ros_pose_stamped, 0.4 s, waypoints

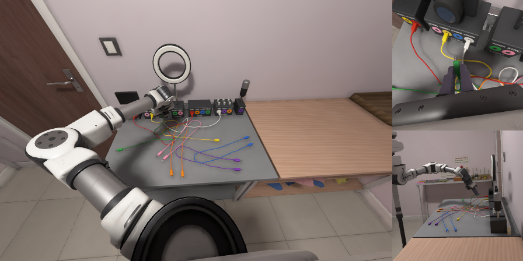R 841 140 915, 45 27 -85, 51 -86 0, 12. Base. Camera 249 -7 1414, 67 -6 -74, -9 -100 0
pose: {position: {x: 0.8408, y: 0.1396, z: 0.9151}, orientation: {x: -0.927, y: -0.255, z: -0.264, w: 0.074}}
gripper: {position: 0.0118}
base: {forward: 0.0000, left: 0.0000, turn_left: 0.000}

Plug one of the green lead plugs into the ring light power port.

pose: {position: {x: 0.8745, y: 0.0881, z: 0.8861}, orientation: {x: -0.958, y: -0.077, z: -0.274, w: 0.021}}
gripper: {position: 0.0000}
base: {forward: 0.0002, left: 0.0000, turn_left: 0.000}
